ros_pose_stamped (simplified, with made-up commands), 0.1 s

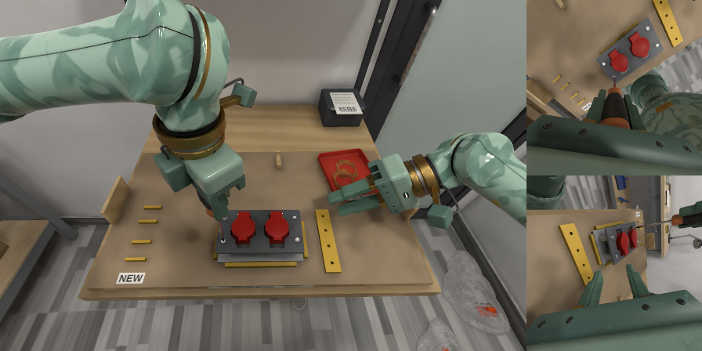R 401 -145 119, -1 82 -57, -2 57 82, 42. L 348 74 206, 0 1 -100, -76 -65 -1, 30. Base. Head 0 50. Camera 151 0 500, 64 0 -77, 0 -100 0
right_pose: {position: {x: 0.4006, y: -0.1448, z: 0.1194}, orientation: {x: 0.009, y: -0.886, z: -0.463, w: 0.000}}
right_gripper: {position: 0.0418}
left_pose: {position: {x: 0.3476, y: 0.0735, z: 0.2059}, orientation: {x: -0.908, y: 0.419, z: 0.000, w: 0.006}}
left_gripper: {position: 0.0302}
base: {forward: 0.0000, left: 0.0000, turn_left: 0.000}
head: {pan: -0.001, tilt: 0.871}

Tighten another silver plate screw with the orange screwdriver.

right_pose: {position: {x: 0.4007, y: -0.1448, z: 0.1192}, orientation: {x: 0.009, y: -0.886, z: -0.463, w: 0.000}}
left_pose: {position: {x: 0.3482, y: 0.0746, z: 0.2066}, orientation: {x: -0.986, y: 0.168, z: -0.001, w: 0.003}}
left_gripper: {position: 0.0000}
base: {forward: 0.0000, left: 0.0001, turn_left: 0.000}
